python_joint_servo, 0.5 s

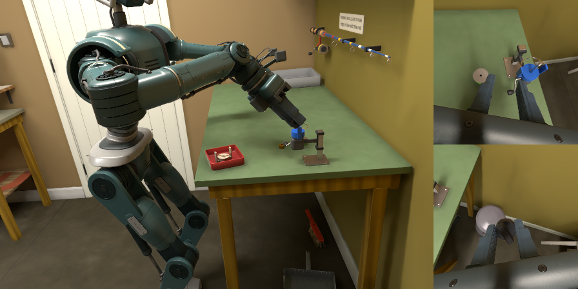R joints 90 61 -87 118 -126 71 -155, 537 -252 224, 67 -1 -75, 46 -79 42, 28. L joints 75 29 -79 114 -139 82 67, 513 32 190, 65 -18 -74, -27 -96 0, 33. Torso joints 412. Base. Camera 483 -991 503, -18 90 -41, 98 15 -10
right.servo_j([1.562, 1.065, -1.519, 2.058, -2.191, 1.240, -2.714])
right.gripper.move(0.028)
left.servo_j([1.313, 0.507, -1.372, 1.994, -2.431, 1.428, 1.174])
left.gripper.move(0.033)
torso.move(0.412)
base.move(0.000, 0.000, 0.000)

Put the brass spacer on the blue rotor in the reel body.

right.servo_j([1.561, 1.064, -1.519, 2.058, -2.193, 1.240, -2.712])
right.gripper.move(0.022)
left.servo_j([1.120, 0.758, -1.461, 2.079, -2.549, 1.084, 0.993])
